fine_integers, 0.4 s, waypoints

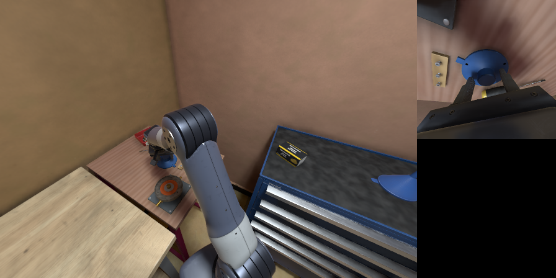R 609 123 33, 33 -8 -94, 22 97 0, 58. Base. Camera 20 121 612, 71 -30 -64, -39 -92 0
60866,12263,3318,3135,27839,-581,5809,0,0,0

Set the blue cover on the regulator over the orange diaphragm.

60929,12224,3267,3137,27839,-580,4859,3,-1,0
